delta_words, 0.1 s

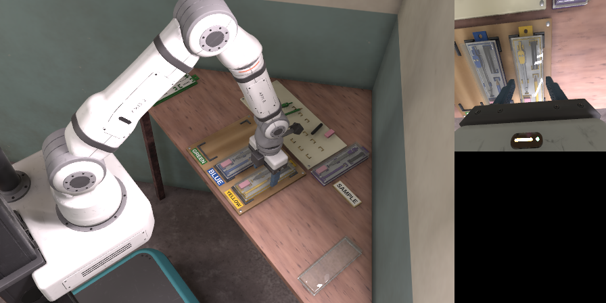R 105 1106 766, 0 100 0, 56 0 -83, 65. Base. Camera 1151, 0 80 61, 100 0 0

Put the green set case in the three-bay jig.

R left 5 up 19 away 6 tipaway 0 B500500500
